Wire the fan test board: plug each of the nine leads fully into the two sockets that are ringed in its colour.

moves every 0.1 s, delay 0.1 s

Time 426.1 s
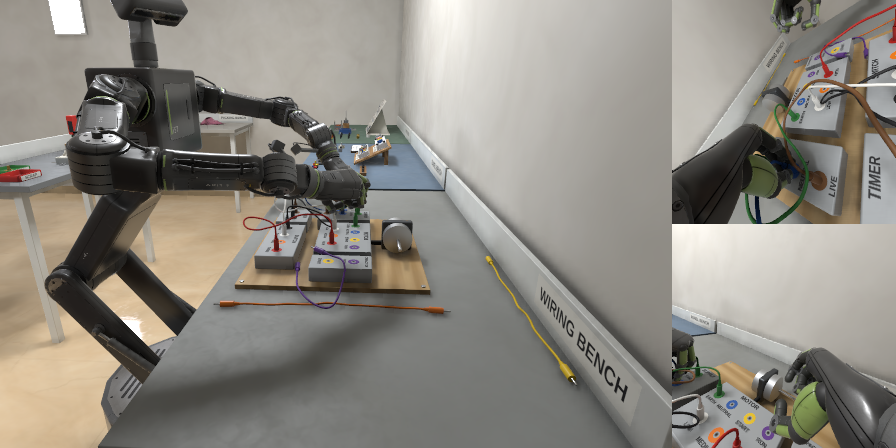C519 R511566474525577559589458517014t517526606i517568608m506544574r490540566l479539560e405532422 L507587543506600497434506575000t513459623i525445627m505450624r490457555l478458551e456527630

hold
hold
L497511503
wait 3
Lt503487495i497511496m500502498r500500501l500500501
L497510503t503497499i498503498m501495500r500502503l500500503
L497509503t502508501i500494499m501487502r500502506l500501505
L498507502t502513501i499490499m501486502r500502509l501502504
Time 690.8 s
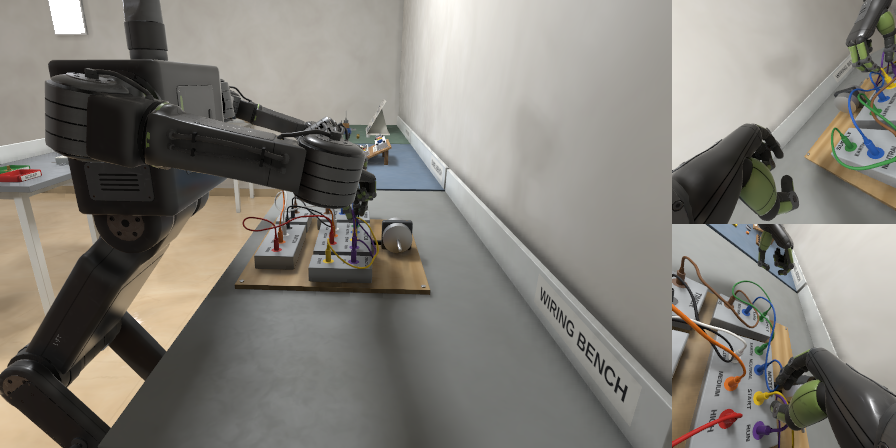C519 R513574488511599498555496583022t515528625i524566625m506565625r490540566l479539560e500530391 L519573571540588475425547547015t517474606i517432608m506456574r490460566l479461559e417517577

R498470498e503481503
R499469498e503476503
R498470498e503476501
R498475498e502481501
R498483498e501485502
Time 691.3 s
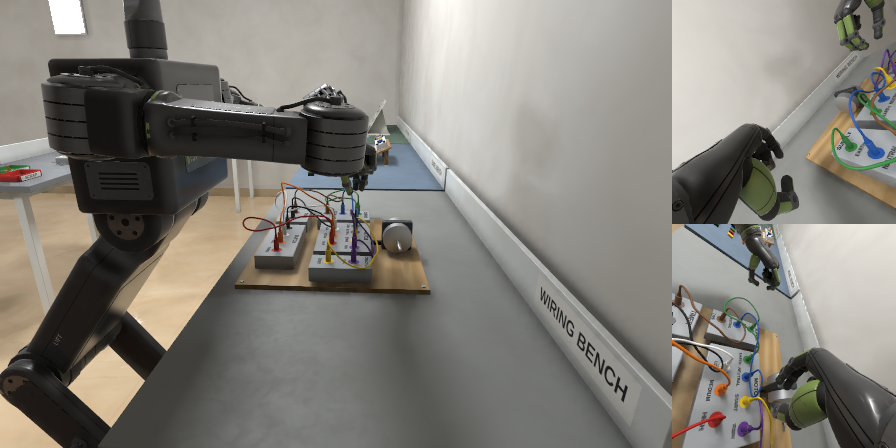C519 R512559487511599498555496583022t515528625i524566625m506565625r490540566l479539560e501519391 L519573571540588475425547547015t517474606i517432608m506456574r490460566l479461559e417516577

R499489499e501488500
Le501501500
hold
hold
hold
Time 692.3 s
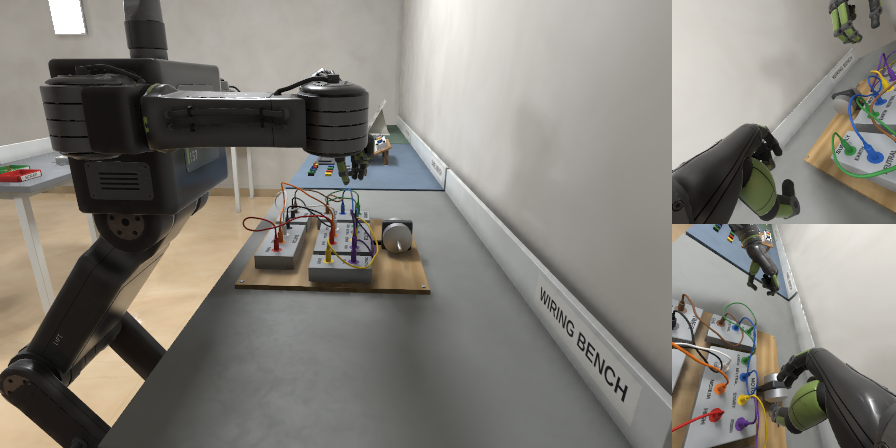C519 R511552485511599498555496583036t515521625i524573625m506572625r490540566l479539560e502512389 L520569568536590476426544551024t516480607i517426608m506456574r490460566l479461559e417516577

R491476463501502501500 L506464476509508511500
R494480457500503501500 L508462475509508511500
R497484453500503502500 L508461475509509511500
R499488451500503502500 L507462475509509511500
R500491449500504502500 L507464476509508510500
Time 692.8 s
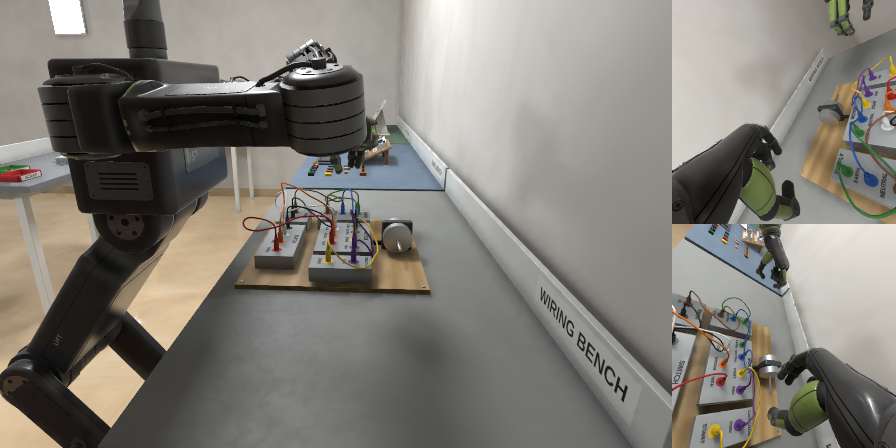C519 R508541463509600499559496581040t515519624i524575625m506574625r490540566l479539560e499508370 L524550556515598488429519568024t516480606i517425608m506456574r490460566l479461559e426511578

R501492449500504502500 L506466478508507509500
R502494449500503502500 L504473483506506507500
R503495449500503502500 L502483489504504505500
R503496450500503502500 L500491495502502503500
R503497450500503501500 L499496498
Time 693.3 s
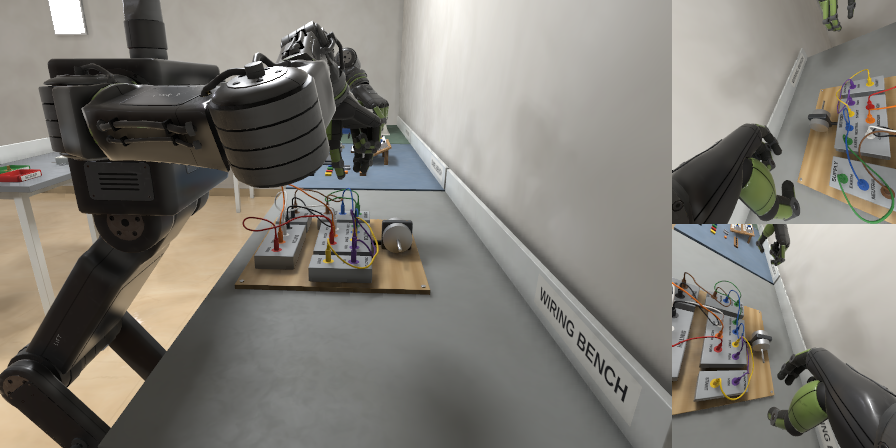C519 R509538435506600499564497577040t515519624i524575625m506574625r490540566l479539560e488510345 L526536548500600499435501576024t516480606i517425608m506456574r490460566l479461559e441510577

R504498449500504501500e463501460
R504498449500504502500
R505497449500503502500
R505498449501503502500
R504498448501504502500
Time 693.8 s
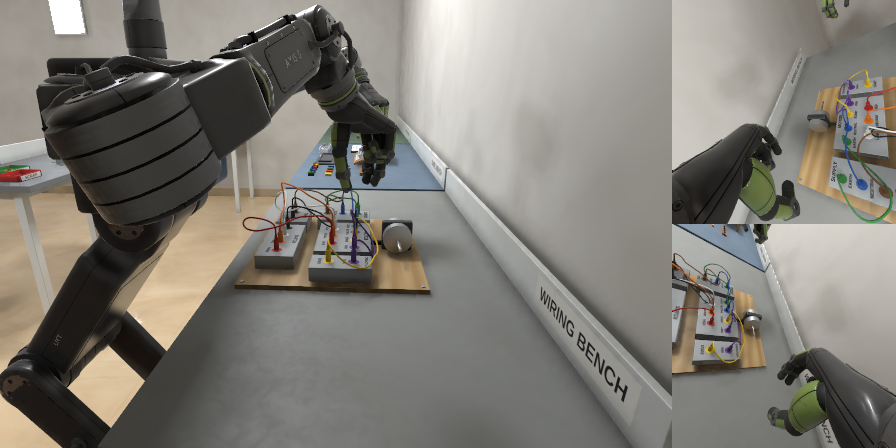C519 R512537408503600499569498572040t515519624i524575625m506574625r490540566l479539560e468511324 L526536548500600499436501576024t516480606i517425608m506456574r490460566l479461559e442509577

R503497449500504501500 L499499499
R503496451500503501500
R503496455500503501500
R502497466500502501500
R501497478500501501500
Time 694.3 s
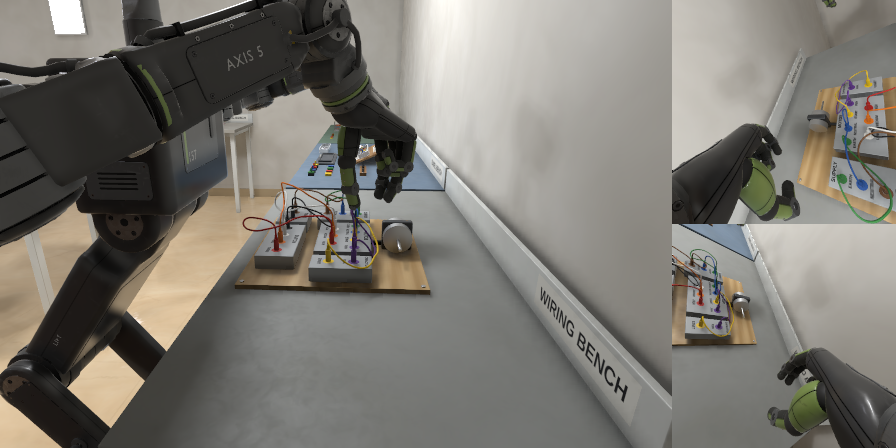C519 R514536382501600500574499568040t515519624i524575625m506574625r490540566l479539560e448512314 L526536548500600499436501576024t516480606i517425608m506456574r490460566l479461559e442509577

R500498489
hold
hold
hold
hold
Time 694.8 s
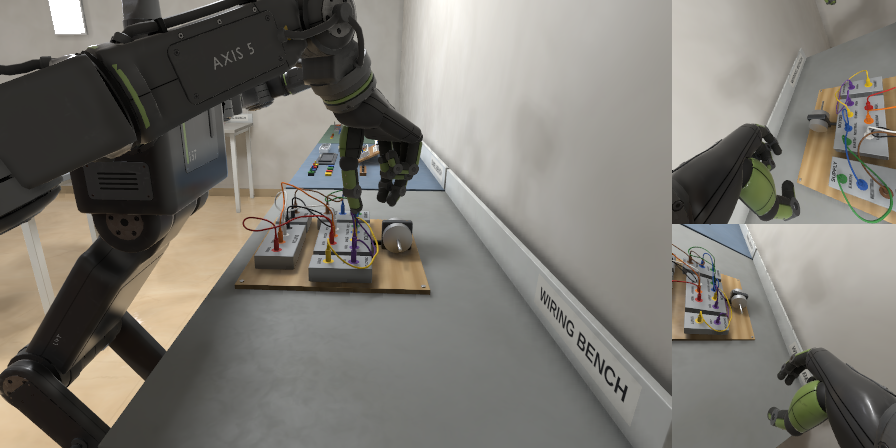C519 R514536378500600500574500567040t515519624i524575625m506574625r490540566l479539560e445512313 L526536548500600499436501576024t516480606i517425608m506456574r490460566l479461559e442509577

hold
hold
hold
hold
hold
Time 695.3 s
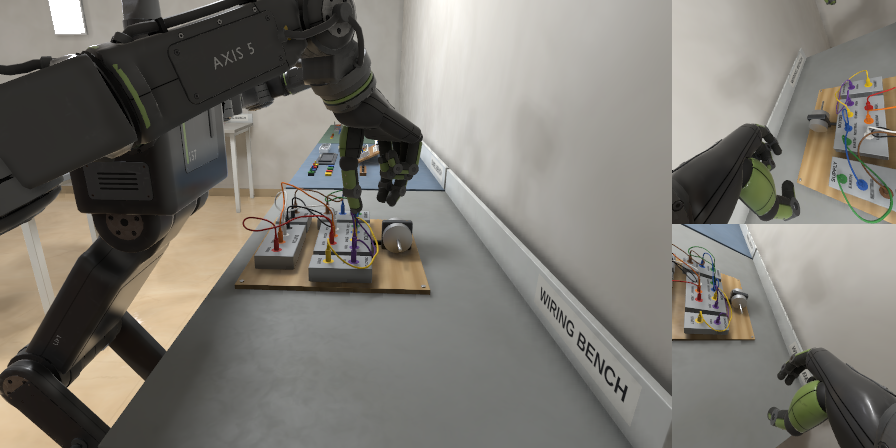C519 R514536378500600500574500567040t515519624i524575625m506574625r490540566l479539560e445512313 L526536548500600499436501576024t516480606i517425608m506456574r490460566l479461559e442509577

hold
hold
hold
hold
hold
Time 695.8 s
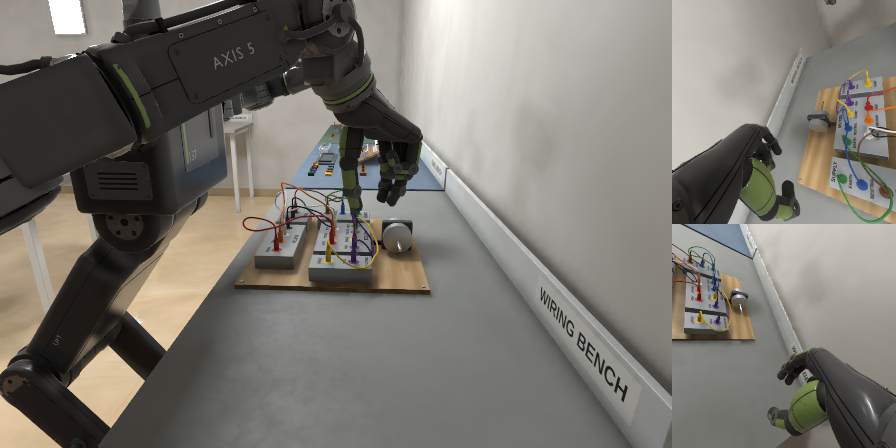C519 R514536378500600500574500567040t515519624i524575625m506574625r490540566l479539560e445512313 L526536548500600499436501576024t516480606i517425608m506456574r490460566l479461559e442509577

done
